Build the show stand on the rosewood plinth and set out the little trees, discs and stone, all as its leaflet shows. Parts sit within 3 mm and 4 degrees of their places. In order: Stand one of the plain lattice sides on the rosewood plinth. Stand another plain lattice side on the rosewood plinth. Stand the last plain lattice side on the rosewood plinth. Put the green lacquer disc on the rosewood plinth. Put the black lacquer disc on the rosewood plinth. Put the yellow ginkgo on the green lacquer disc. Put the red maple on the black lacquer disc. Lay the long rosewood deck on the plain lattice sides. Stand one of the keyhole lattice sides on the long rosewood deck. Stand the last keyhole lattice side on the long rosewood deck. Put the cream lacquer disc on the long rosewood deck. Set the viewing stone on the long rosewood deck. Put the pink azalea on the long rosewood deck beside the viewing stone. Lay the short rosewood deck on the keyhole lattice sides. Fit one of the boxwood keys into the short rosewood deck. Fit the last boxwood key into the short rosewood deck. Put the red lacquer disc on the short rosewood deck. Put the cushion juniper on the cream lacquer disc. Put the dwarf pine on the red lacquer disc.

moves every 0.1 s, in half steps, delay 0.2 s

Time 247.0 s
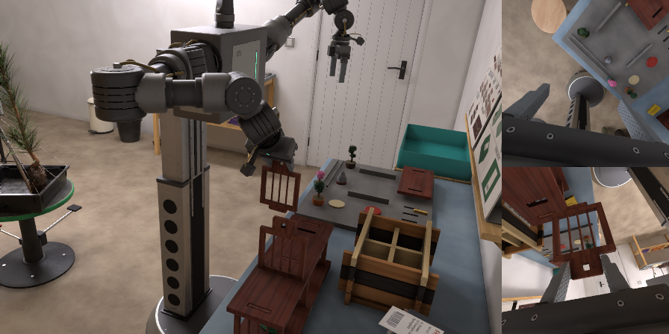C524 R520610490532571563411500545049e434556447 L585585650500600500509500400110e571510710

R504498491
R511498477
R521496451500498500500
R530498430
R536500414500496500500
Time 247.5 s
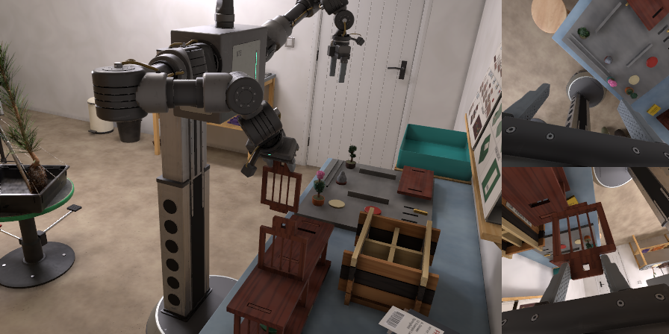C524 R522609486531571563410500545049e436555446 L585585650500600500509500400110e571510710

R537504412
R533506421
R527508437500498498500
R518506458
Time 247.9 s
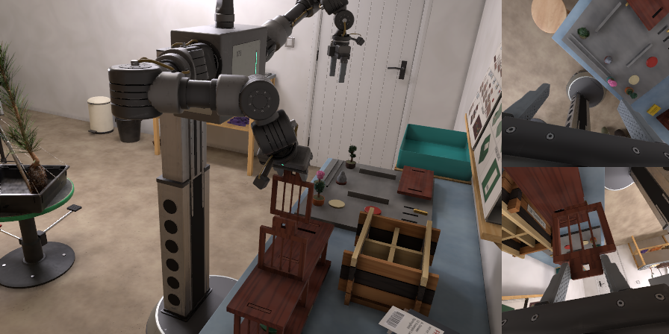C524 R529610469530571564410500543049e447553445 L585585650500600500509500400110e571510710

R511504472
R505502488498500500500
hold
hold
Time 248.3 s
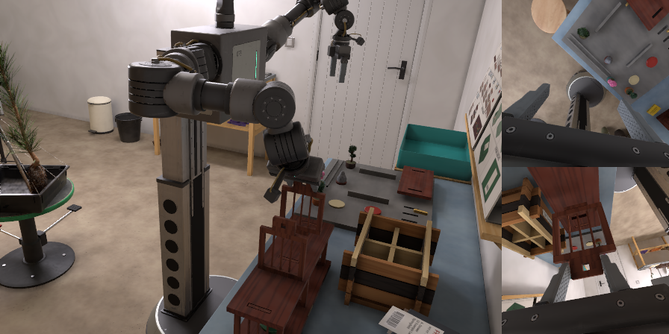C524 R531611463530570564409500542049e452552445 L585585650500600500509500400110e571510710

hold
hold
R504500509
R510500524
R517500543500498502500
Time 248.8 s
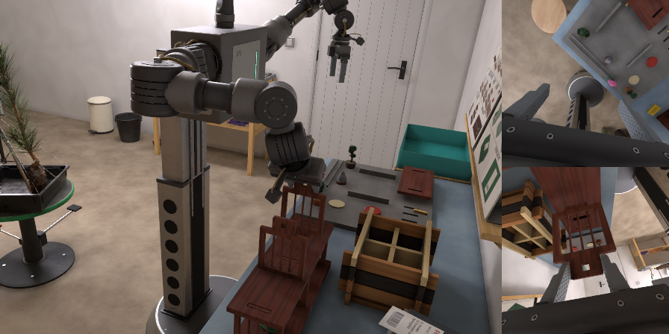C524 R531611463530571564409500542049e452552445 L585585650500600500509500400110e571510710

R524500554
R526502561e511500501
R526506560
R517518541
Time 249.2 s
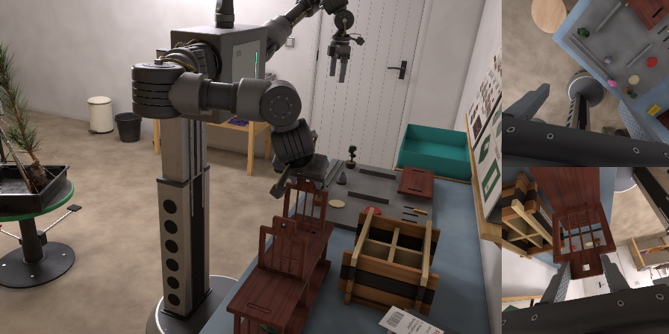C524 R535611471529571564409499541049e454553444 L585585650500600500509500400110e571510710

R507532521500500500500
R501534504
R500526500
R500518498
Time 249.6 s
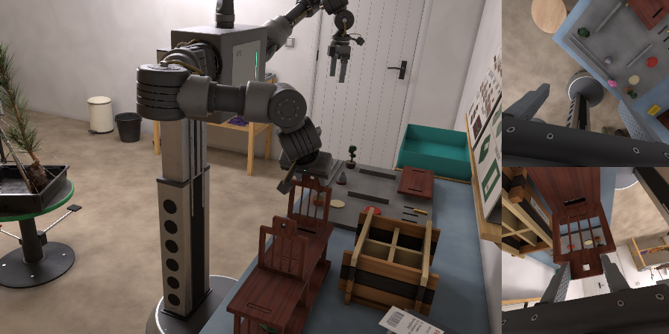C524 R538616479528571564409499541049e455555444 L585585650500600500509500400110e571510710

R500516500
R500518500
R500524500
hold
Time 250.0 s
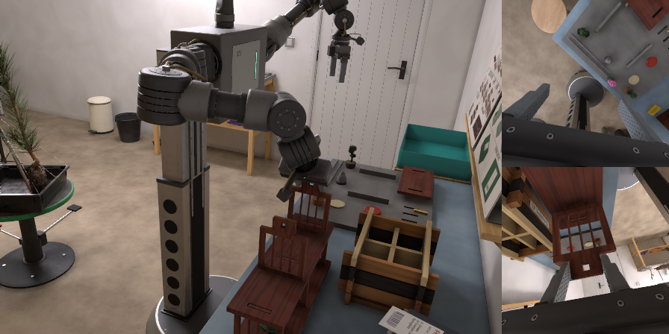C524 R538618479529570565409500541050e456556444 L585585650500600500509500400110e571510710

R497524495
R497524495
hold
hold
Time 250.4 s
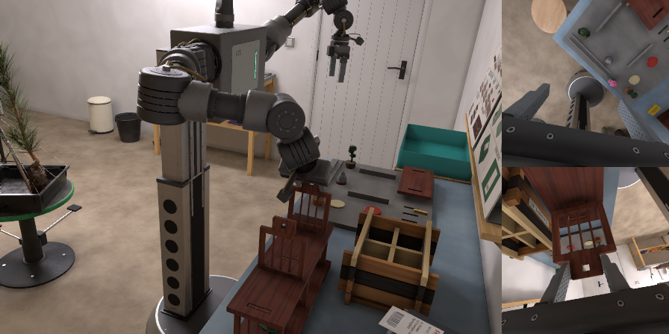C524 R538619479529570565409500541049e455556444 L585585650500600500509499400110e571510710

R500502498
R500488500
R500472500
R500460498
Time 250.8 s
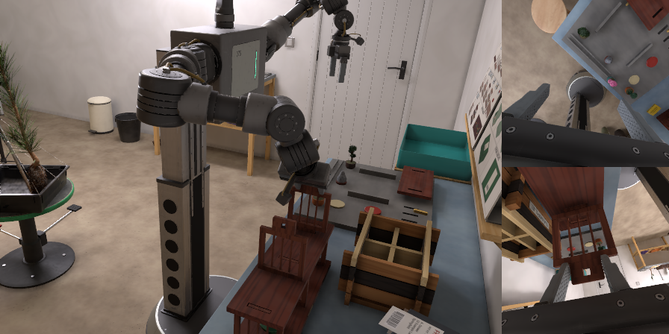C524 R538619478529571564409499541050e456556444 L585585650500600500509500400110e571510710

R495456487
R488464476
R481478459
R476492448
